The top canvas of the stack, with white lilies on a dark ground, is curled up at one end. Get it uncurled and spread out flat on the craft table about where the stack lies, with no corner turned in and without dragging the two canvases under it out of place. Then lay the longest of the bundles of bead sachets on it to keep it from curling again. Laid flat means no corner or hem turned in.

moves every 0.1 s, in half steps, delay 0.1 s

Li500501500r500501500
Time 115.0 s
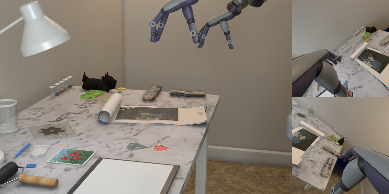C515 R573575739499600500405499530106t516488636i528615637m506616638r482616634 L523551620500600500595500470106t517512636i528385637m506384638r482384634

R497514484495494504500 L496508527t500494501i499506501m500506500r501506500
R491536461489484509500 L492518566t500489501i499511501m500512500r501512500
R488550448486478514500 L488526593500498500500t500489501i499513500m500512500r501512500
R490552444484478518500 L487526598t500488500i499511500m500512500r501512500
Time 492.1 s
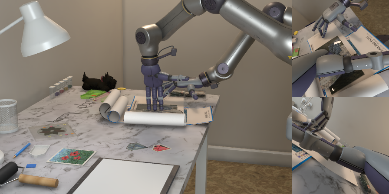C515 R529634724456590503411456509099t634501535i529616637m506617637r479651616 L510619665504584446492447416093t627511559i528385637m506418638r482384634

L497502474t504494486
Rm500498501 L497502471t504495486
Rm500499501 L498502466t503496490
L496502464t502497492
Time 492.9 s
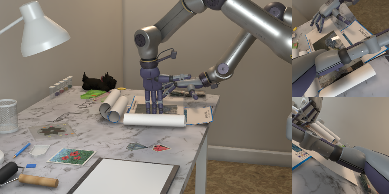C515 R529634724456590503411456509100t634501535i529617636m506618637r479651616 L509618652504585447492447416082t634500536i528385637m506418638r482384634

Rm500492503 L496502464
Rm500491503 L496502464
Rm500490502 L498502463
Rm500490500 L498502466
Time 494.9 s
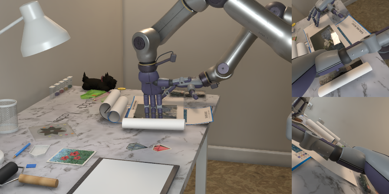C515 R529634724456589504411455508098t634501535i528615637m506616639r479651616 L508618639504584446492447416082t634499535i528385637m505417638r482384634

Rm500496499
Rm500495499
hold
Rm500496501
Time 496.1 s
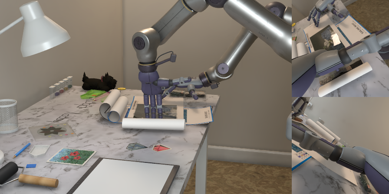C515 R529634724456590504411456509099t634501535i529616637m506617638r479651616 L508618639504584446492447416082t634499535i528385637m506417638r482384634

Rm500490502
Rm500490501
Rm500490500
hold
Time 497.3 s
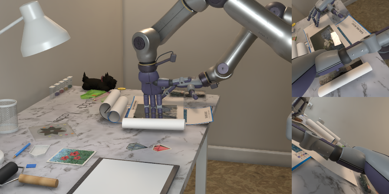C515 R529634724456590504411456508098t634501535i528616637m506616638r479651616 L508618639504584446492447416082t634499535i528385637m506417638r482384634

hold
Rm500492501
Rm500493500
Rm500495499
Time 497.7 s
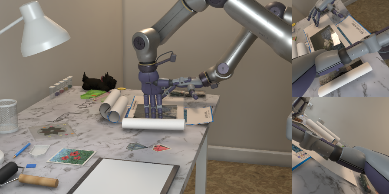C515 R529634724456589504411455508098t634501535i528615637m506616639r479651616 L508618639504584446492447416082t634499535i528385637m505417638r482384634

hold
Rm500495499
Rm500494500
Rm500494501
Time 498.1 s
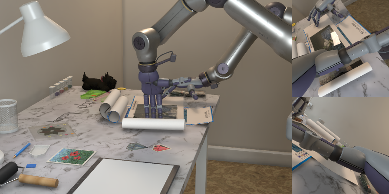C515 R529634724456590503411456509099t634501535i529616637m505616637r479651616 L508618639504584446492447416082t634499535i528385637m506417638r482384634

Rm500498502
Rm500499502
hold
Rm500497502
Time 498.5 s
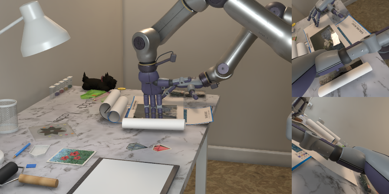C515 R529634724456590503411456509099t634501535i529617637m506617637r479651616 L508618639504584446492447416082t634499535i528385637m505417638r482384634

Rm500496502
Rm500494502
Rm500493502
Rm500491502
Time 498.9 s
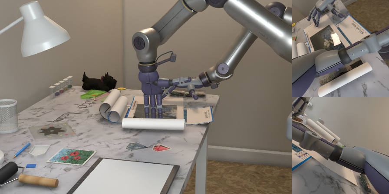C515 R529634724456590504411456509099t634501535i529616637m505617638r479651616 L508618639504584446492447416082t634499535i528385637m505417638r482384634

Rm500491501
Rm500490500
Rm500491500
Rm500491500
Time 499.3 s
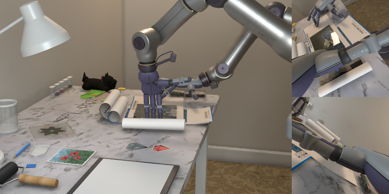C515 R529634724456590504411456509098t634501535i528616637m506616638r479651616 L508618639504584446492447416082t634499535i528385637m506417638r482384634

Rm500491501
hold
Rm500491502
Rm500491503
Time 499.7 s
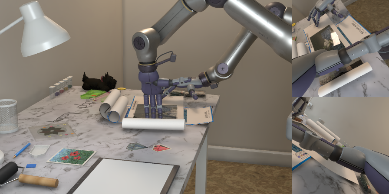C515 R529634724456590503411456509098t634501535i529616637m506616637r479651616 L508618639504584446492447416082t634499535i528385637m505417638r482384634

hold
hold
Rm500492502
hold
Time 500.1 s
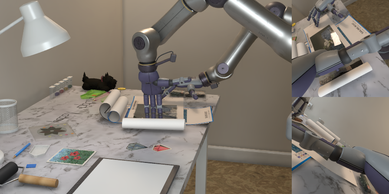C515 R529634724456590504411455508098t634501535i528615637m506616638r479651616 L508618639504584446492447416082t634499535i528385637m506417638r482384634

Rm500492501
Rm500493500
hold
Rm500493500
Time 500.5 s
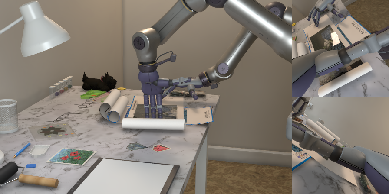C515 R529634724456590504411456509098t634501535i528616637m506616638r479651616 L508618639504584446492447416082t634499535i528385637m506417638r482384634

hold
hold
Rm500492501
Rm500492502
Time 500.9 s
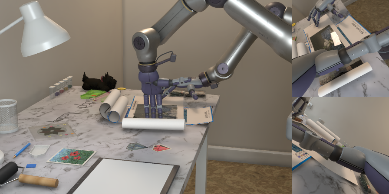C515 R529634724456590503411456509098t634501535i529616637m505616637r479651616 L508618639504584446492447416082t634499535i528385637m506417638r482384634

hold
Rm500492503 L500502497
L501502489
Rm500491503 L499502477500498500500
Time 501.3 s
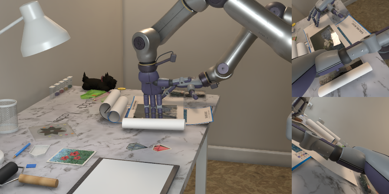C515 R529634724456590504411456509098t634501535i528616637m505616638r479651616 L509619638504584446492447416082t634499535i528385637m506417638r482384634

Rm500492502 L499504470500496500500
Rm500492501 L499504470
Rm500492500 L499502470499496498500
Rm500494499 L497502468
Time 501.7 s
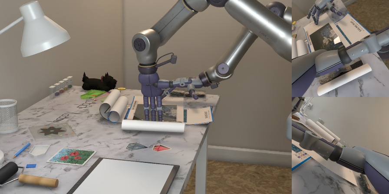C515 R529634724456589504411455508098t634501535i528615637m505616639r479651616 L508619632505585447494447415082t634499535i528385637m506417638r482384634

L499502470
L499502470
L497502468
Rm500493502 L496502470
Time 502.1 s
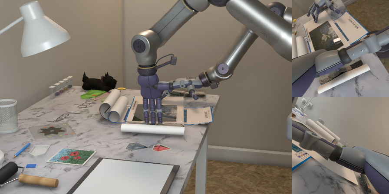C515 R529634724456590503411456509099t634501535i529616637m505616637r479651616 L508619626506584447494447415082t634499535i528385637m506417638r482384634

L498504478
Rm500493503
Rm500492503
hold
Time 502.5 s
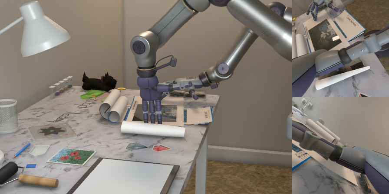C515 R529634724456590503411456508098t634501535i529616637m506616638r479651616 L508619622506584447494447415082t634500535i528385637m505418638r482384634

L500502500
hold
Rm500493501
Rm500493500
Rm500494499
Rm500495499
hold
Rm500494501
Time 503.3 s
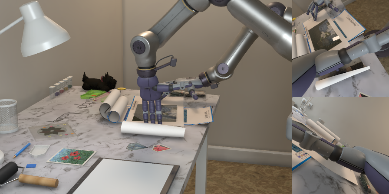C515 R529634724456590503411456509099t634501535i529616637m505616637r479651616 L508619622506584447494447415082t634500535i528385637m505418638r482384634

Rm500494502
Rm500493503 L498502491500498500500
Rm500493504 L498502481500494500500
L498502476498494501500
Rm500493503 L498502476498494501500
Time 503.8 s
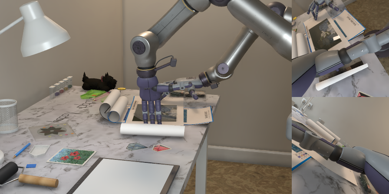C515 R529634724456590504411455508098t634501535i528616637m505616639r479651616 L508619620507585447497447415082t634500535i528385637m505418638r482384634

Rm500493501 L495502475500494500500
Rm500493500 L495502475499494498500
Rm500495499 L497502474499494498500
Rm500496499 L497502474500494500500
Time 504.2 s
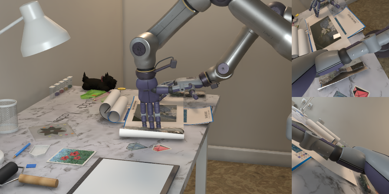C515 R529634724456590504411455508098t634501535i528615637m506616638r479651616 L507619614510584447500447415082t634500535i528385637m505418638r482384634

Rm500495499 L497502474
L498502476497498500500
Rm500494501 L499502483
Rm500497502
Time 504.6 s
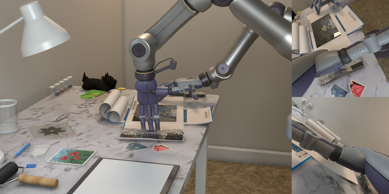C515 R529634724456590503411456508099t634501535i529617637m506616636r479651616 L507619609511584448503447415082t634500535i528385637m506418638r482384634

Rm500499502
Rm500498502
Rm500497502
Rm500495502
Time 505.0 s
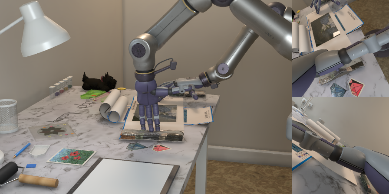C515 R529634724456590503411456509100t634501535i529617637m506617638r479651616 L507619609511584447503447415082t634500535i528385637m505418638r482384634

Rm500493502
Rm500492502
Rm500491501
Rm500490501
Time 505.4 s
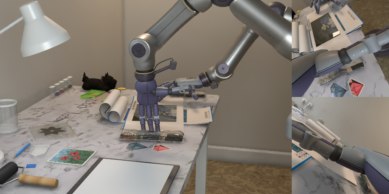C515 R529634724456590504411456508099t634501535i529616637m506617638r479651616 L507619609511584447503447415082t634500535i528385637m505418638r482384634

Rm500490500
hold
hold
hold
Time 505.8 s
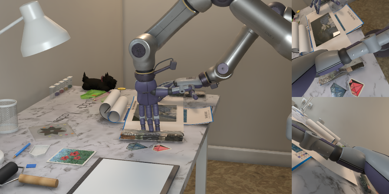C515 R529634724456590503411456508098t634501535i529616637m505616637r479651616 L507619609511584447503447415082t634500535i528385637m505418638r482384634

Rm500491502
hold
Rm500491503
hold
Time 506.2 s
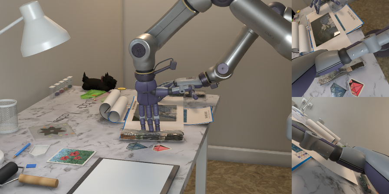C515 R529634724456590503411456508098t634501535i528616637m506616638r479651616 L507619609511584447503447415081t634500535i528385637m506418638r482384634

hold
hold
Rm500492501
hold
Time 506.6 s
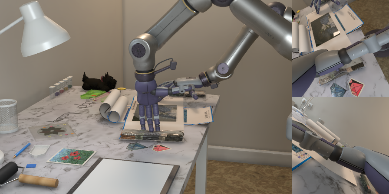C515 R529634724456590504411455508098t634501535i528615637m505616639r479651616 L507619609511584447503447415081t634500535i528385637m505418638r482384634

Rm500492500
Rm500493500
hold
Rm500493500
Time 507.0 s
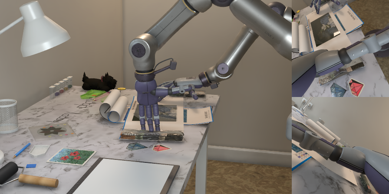C515 R529634724456590504411456508098t634501535i528616637m506616637r479651616 L507619609511584447503447415081t634500535i528385637m505418638r482384634

hold
Rm500493501
Rm500492502
Rm500492503
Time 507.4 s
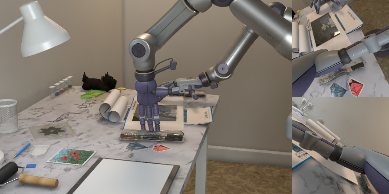C515 R529634724456590503411456508099t634501535i529616637m505616637r479651616 L507619609511584447503447415081t634500535i528385637m505418638r482384634

hold
Rm500492503
hold
Rm500493502
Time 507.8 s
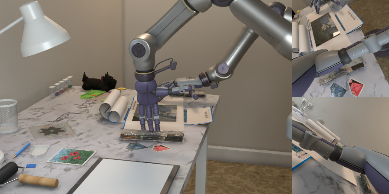C515 R529634724456590504411455508098t634501535i528616637m506616638r479651616 L507619609511584447503447415081t634500535i528385637m505418638r482384634

hold
Rm500493501
Rm500493500
Rm500495499
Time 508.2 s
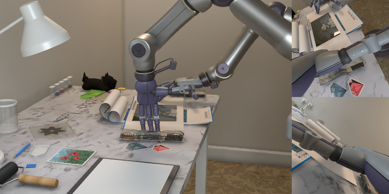C515 R529634724456590504411455508098t634501535i528615637m505616639r479651616 L507619609511584447503447415081t634500535i528385637m505418638r482384634

hold
hold
hold
Rm500494502
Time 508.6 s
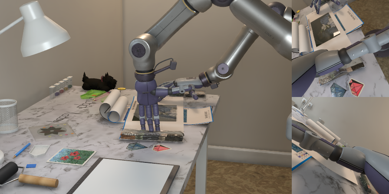C515 R529634724456590503411456508099t634501535i529616637m506616637r479651616 L507619609511584447503447415081t634500535i528385637m506418638r482384634

Rm500493502
Rm500492503
Rm500492503
Rm500492503
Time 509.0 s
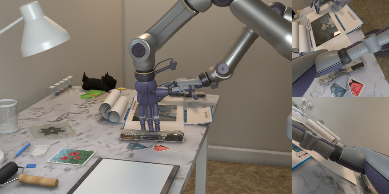C515 R529634724456590503411456508098t634501535i529616637m506616638r479651616 L507619609511584447503447415081t634500535i528385637m506418638r482384634

Rm500492502
hold
Rm500492500
hold
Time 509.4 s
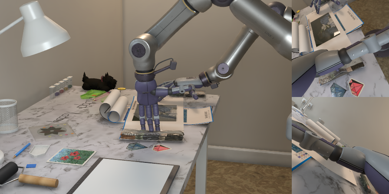C515 R529634724456589504411455508098t634501535i528615637m506616639r479651616 L507619609511584447503447415081t634500535i528385637m506418638r482384634

Rm500494499
hold
hold
Rm500493501
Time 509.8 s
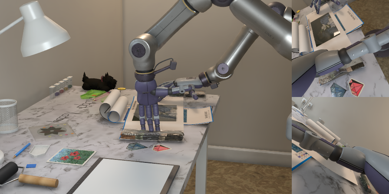C515 R529634724456590503411456508099t634501535i529616637m505616637r479651616 L507619609511584447503447415081t634500535i528385637m506418638r482384634

Rm500493503
hold
Rm500493504
Rm500493503
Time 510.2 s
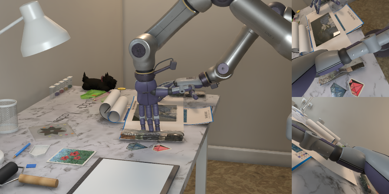C515 R529634724456590503411456508098t634501535i529616637m505616638r479651616 L507619609511584447503447415081t634500535i528385637m506418638r482384634

hold
Rm500493501
Rm500493500
Rm500496499
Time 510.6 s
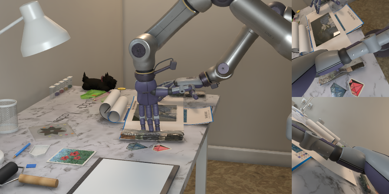C515 R529634724455589504411455508098t634501535i528615637m506616639r479651616 L507619609511584447503447415081t634500535i528385637m506418638r482384634

Rm500497499
Rm500496499
hold
hold
